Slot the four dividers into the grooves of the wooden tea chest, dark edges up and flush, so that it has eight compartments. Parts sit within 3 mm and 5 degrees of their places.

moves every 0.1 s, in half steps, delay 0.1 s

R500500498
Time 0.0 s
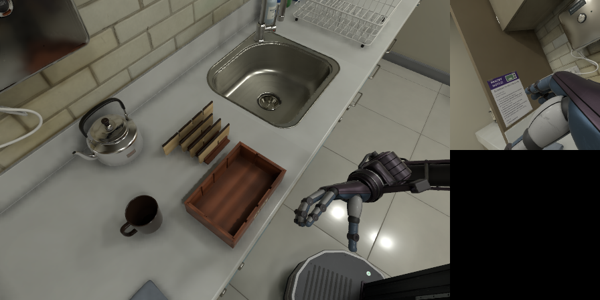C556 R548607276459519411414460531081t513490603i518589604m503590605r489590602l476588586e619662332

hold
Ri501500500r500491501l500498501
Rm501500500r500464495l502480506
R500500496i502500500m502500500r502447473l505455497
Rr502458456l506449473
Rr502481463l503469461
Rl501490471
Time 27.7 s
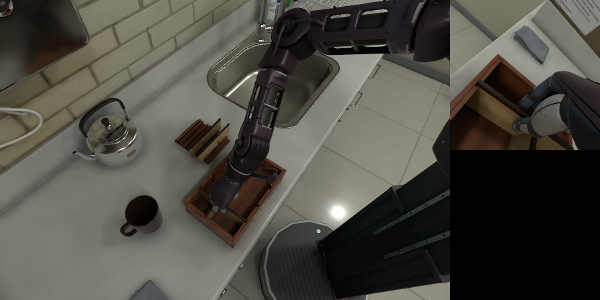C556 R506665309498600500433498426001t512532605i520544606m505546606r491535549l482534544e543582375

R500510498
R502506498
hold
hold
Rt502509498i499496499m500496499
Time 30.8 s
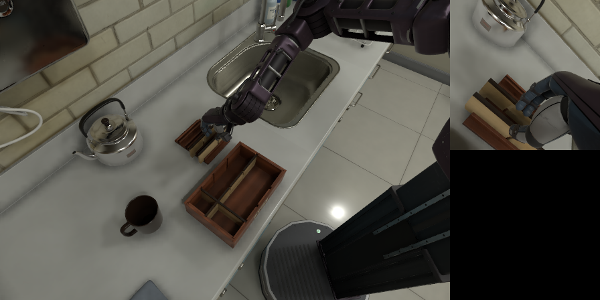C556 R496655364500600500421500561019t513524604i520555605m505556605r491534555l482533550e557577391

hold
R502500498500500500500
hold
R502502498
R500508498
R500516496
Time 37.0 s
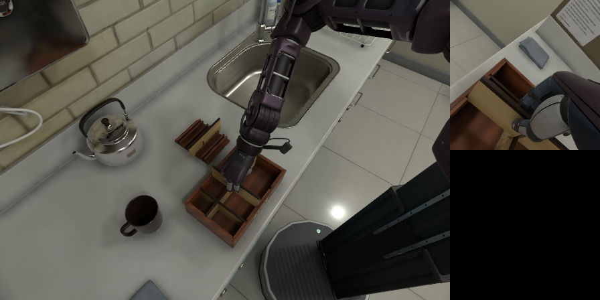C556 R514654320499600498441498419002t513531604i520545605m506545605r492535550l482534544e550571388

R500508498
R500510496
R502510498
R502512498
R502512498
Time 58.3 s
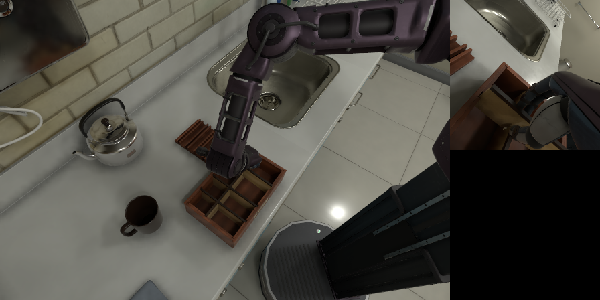C556 R515659339498600503563499578020t512523604i519555605m506556605r492534555l482533549e526566353

Re500498502
hold
hold
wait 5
Rt500504500i501495500m500495500
hold
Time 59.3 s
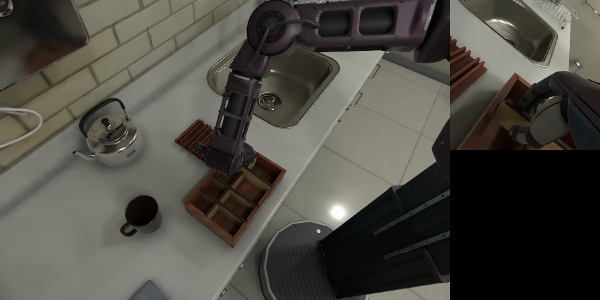C556 R513659341493600505562500579020t512523604i519555605m506556605r492534555l482533550e526566354

Rt500504500i500494500m500495500
Rt500504500i500494500m500495500
Ri500494500m500495500
Rt500503500i500494499m500495500
Rt500504500i500495499m500495500
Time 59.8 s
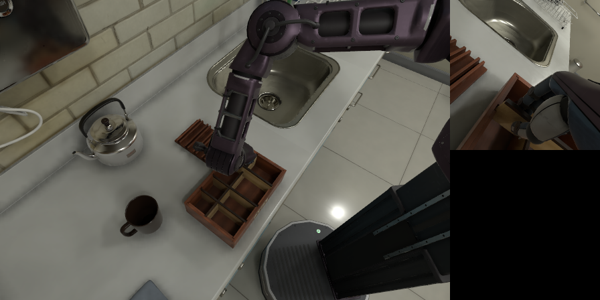C556 R513659341493600505562500579005t513529604i520546606m506547605r492534555l482533550e526566354

Ri499499499m499495500
Rt500503499i499497499m499498499
Rt501508497i498495498m499496497r500500498l500500499
R502500496t502514495i498492497m499494496l500500498
Rt502514495m500493496r500500497l501500498
Ri498492497l501500498
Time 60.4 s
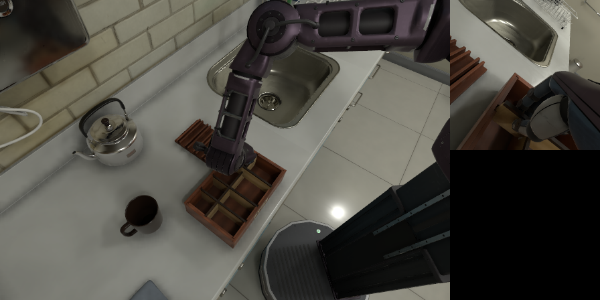C556 R513659341493600505562500579001t513532604i520544605m505545605r492534553l482533548e526566354

R502504498t501513495r500500498l501500498
R502508498r500500498l500500498
R502512498r500500498l500500498
R502512496
R502512496r500500498l500501498
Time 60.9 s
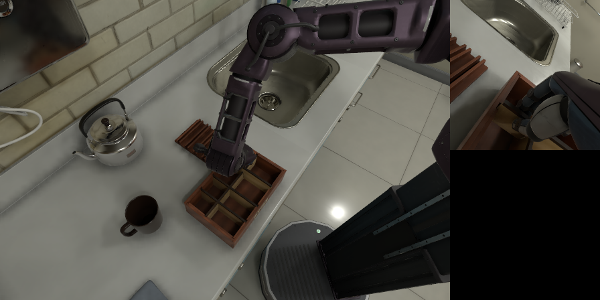C556 R513662341493600505562500579000t513532604i520545606m506545605r492533550l482533545e527568353

R502510498
R502510498
R502510498r500501499l500501499
R502510498
R502512498
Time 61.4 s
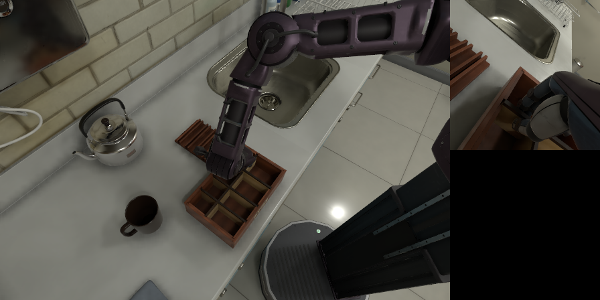C556 R513665341493600505562500579000t513532604i520545606m506545605r492534548l482535544e527570352

R502512498
R500510498r500501499l500500499
R500510498
R502508498
hold
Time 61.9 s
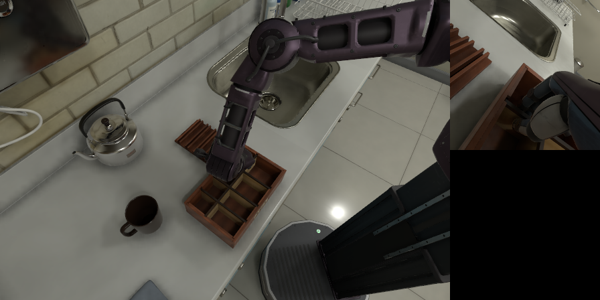C556 R513667341493600505562500579000t513532604i520544605m506544605r492535547l482535543e527572351

hold
hold
R500500498
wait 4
R500500498
hold
hold
hold
Rt500508497i499495498m499496498r500501500
Rt500501500i500499500m500499500r500501500
Rt500498500i500502500m500502500r500499500
Rt500496500i500504500m500504500r500499500
Rt500492500i500509500m500509500r500499501l500500501
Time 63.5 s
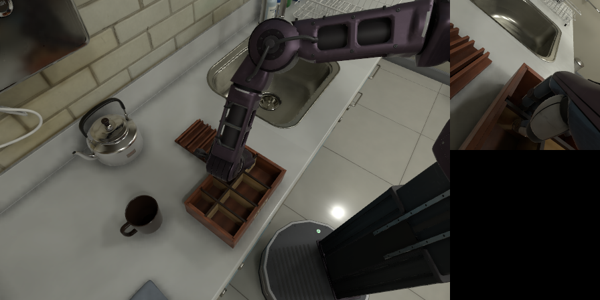C556 R513667341493600505562500579004t512530604i520546606m506546605r492535547l482535543e527572351

Ri500510499m500509500r500499503
Rt500497500i500507499l500499503
Ri500502500m499502500r500499505l501498505
R504496498
R504490498r500500503l500500503
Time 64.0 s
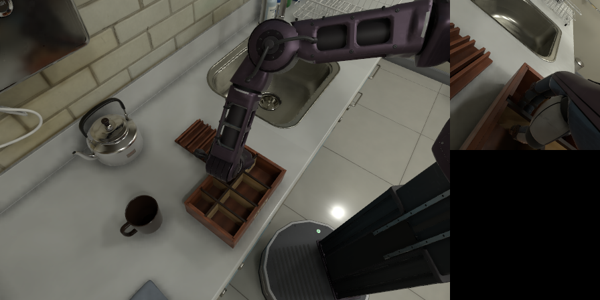C556 R513667341493600505562500579019t512524604i520555605m506555605r492533552l482533547e527572351

R502478498l500500501
R502464498r500500502l500500501
R502444498500500502500t500499500i500501500m500501500l500499502
R502422498498500506500
R502410500493500514500t500497500i500503500m500502500e500418540
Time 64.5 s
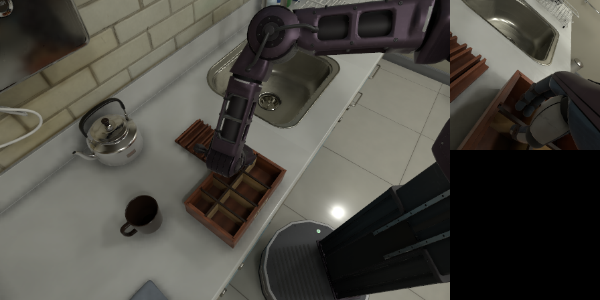C556 R513658341492600505562501579020t512524604i520555605m505556605r492533555l482533550e527563356

R506414502489500527500m500502500e509408553
R510422503480500543500t500496500i500504500m500504500
R512426503473500559500
R512430503468500568500t500496500i500503500m500504500
R512438501466500572500
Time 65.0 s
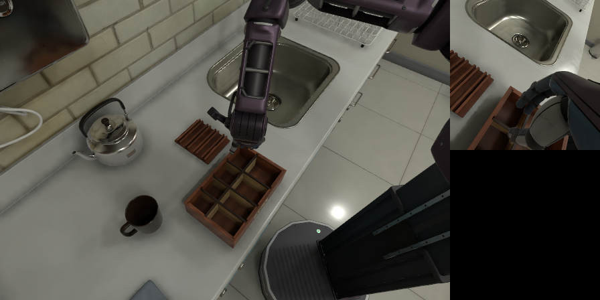C556 R513636342456589489554536576028t512519604i520560605m505560605r492533555l482532550e535544375

R510450497466500566500t500497500i500502500m500502500e569520588
R506462496473500555500e564538573
R504474498482500539500
R502488498491500522500
Re515514513
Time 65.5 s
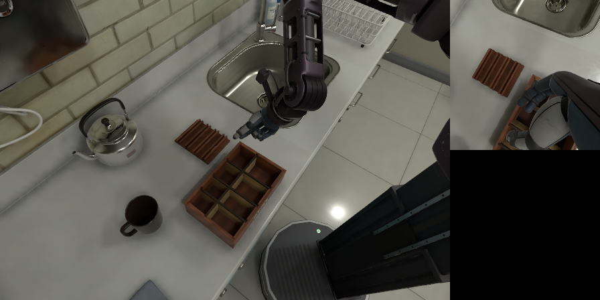C556 R514625342421555473528572563034t512516604i520562605m505562605r492533555l482532550e548550391

hold
hold
hold
hold
hold
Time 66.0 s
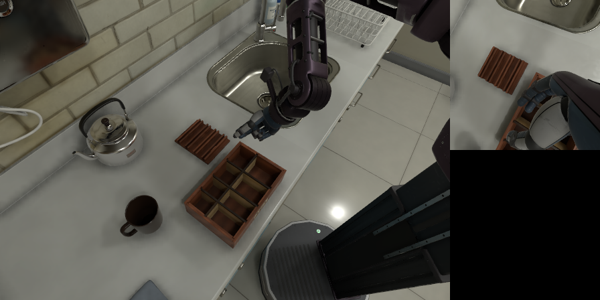C556 R514625341420554472527573563034t512516604i520562605m505562605r492533555l482532550e549551391

R500498498
hold
hold
hold
hold
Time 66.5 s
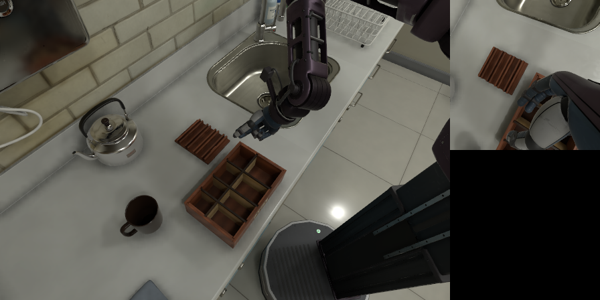C556 R513625341420554472527573563034t512516604i520562605m505562605r492533555l482532550e549551391

done
